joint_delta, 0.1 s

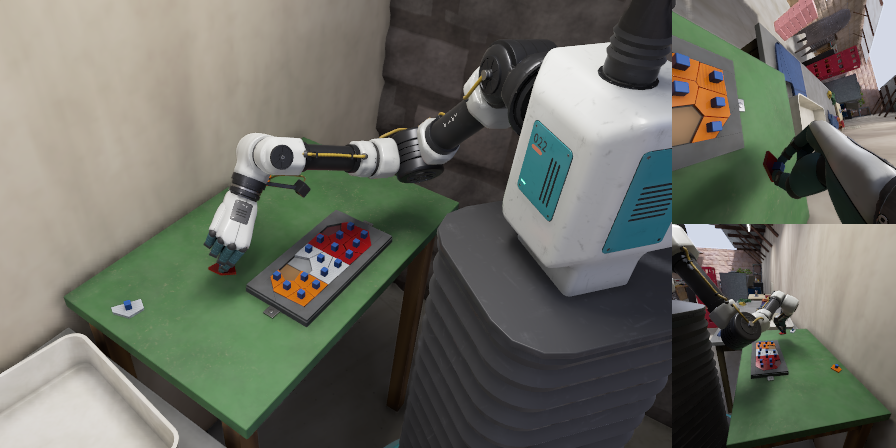R joints 5 37 105 64 -71 -76, 469 -322 933, 43 -10 -90, 24 97 0, 2, tips 15 34 124, 16 57 126, 6 45 64, -10 42 58, -22 41 52. Torso joints 448. Base. Camera 524 523 1726, -24 -73 -64, -96 28 3

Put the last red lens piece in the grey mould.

R424523567430581627498t501507498i501494498m500500500r500500500l501500500 B500500500
